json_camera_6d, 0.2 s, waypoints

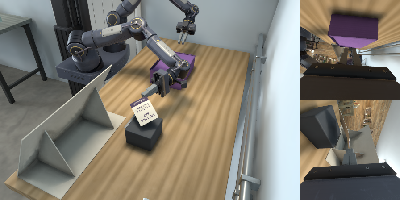R -20 -21 905, -73 53 -43, -11 -72 -69, 0. L 186 -346 1316, -34 90 -28, 92 25 -31, 13. Base. Camera 1459, 0 -78 -62
{"right": {"position": [-0.020, -0.021, 0.905], "rotation": [0.675, 0.453, -0.582, -0.112, -0.717, -0.688], "gripper": 0.000}, "left": {"position": [0.186, -0.346, 1.316], "rotation": [0.214, 0.358, 0.909, 0.917, 0.248, -0.314], "gripper": 0.013}, "base": [0.000, 0.000, 0.000]}

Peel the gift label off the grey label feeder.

{"right": {"position": [-0.012, -0.023, 0.916], "rotation": [0.553, 0.517, -0.654, -0.128, -0.722, -0.679], "gripper": 0.000}, "left": {"position": [0.186, -0.346, 1.316], "rotation": [0.214, 0.358, 0.909, 0.916, 0.249, -0.314], "gripper": 0.013}, "base": [0.000, 0.000, 0.000]}
